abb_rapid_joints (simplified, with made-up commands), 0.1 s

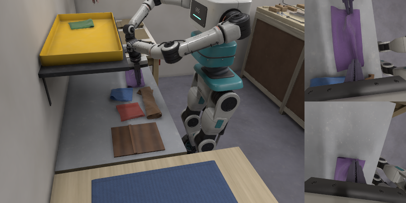R joints 90 55 -122 92 -80 59 -56, 427 -308 22, -11 13 -98, -99 2 11, 2. L joints 68 -4 -90 61 80 -76 -26, 439 -103 23, -12 -15 -98, -99 2 12, 2. Torso joints 403. Base. Camera 657 1172 756, -19 -80 -56, -97 22 1
T_ROB_R: MoveAbsJ [89.6,54.7,-121.6,92.3,-80.0,58.9,-56.3], v10, fine, tool0;
T_ROB_R: g_MoveTo 2.1;
T_ROB_L: MoveAbsJ [68.2,-4.3,-90.4,60.5,80.4,-75.9,-26.0], v10, fine, tool0;
T_ROB_L: g_MoveTo 1.9;
Set_torso [402.6];
Set_base [0.0,0.0,0.0];

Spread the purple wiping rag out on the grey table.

T_ROB_R: MoveAbsJ [89.2,54.6,-121.4,91.7,-79.4,59.0,-56.9], v30, fine, tool0;
T_ROB_R: g_MoveTo 0.0;
T_ROB_L: MoveAbsJ [67.9,-4.6,-90.5,59.9,80.4,-75.8,-26.3], v30, fine, tool0;
T_ROB_L: g_MoveTo 0.0;
